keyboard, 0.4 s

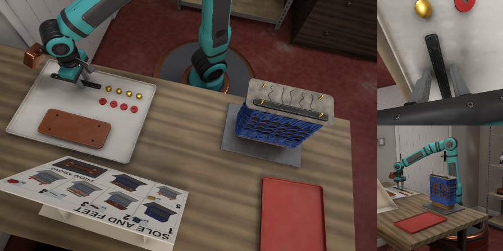R -358 807 531, 0 100 0, -25 0 -97, 34. Base. Camera 826, 4 91 40, 100 -5 0

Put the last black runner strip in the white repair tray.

> d18 r77 s6
